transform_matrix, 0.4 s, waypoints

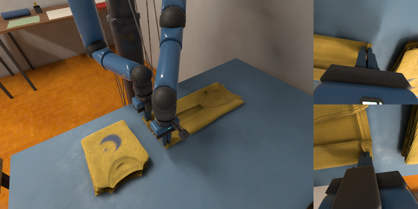R 372 -145 797, 0 0 -100, 0 -100 0, 2. L 521 -144 797, 0 -1 -100, 0 -100 1, 8. Base. Camera 834 -332 1362, -63 33 -70, 51 86 -5
right matrix: 1.000 0.003 0.003 0.372 0.003 -1.000 -0.002 -0.145 0.003 0.002 -1.000 0.797; gripper: 0.002
left matrix: 1.000 0.004 0.002 0.521 0.004 -1.000 -0.006 -0.144 0.002 0.006 -1.000 0.797; gripper: 0.008
base: 0.000 0.000 0.000

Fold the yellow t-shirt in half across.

right matrix: 1.000 0.003 0.002 0.372 0.003 -1.000 -0.002 -0.144 0.002 0.002 -1.000 0.795; gripper: 0.005
left matrix: 1.000 0.004 0.000 0.520 0.004 -1.000 -0.005 -0.138 0.000 0.005 -1.000 0.794; gripper: 0.007
